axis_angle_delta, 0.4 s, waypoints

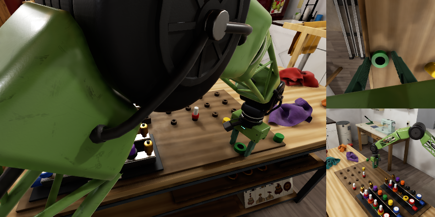R 966 -296 877, 0 0 -100, 52 86 0, 55. Base. Camera 459 -259 1367, 71 40 -59, 49 -87 0

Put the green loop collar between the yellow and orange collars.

position: 0.0 0.0 0.0; rotation: -1.00 -0.06 0.00 0.4; gripper: 3.6
base: 0.0 0.0 0.0
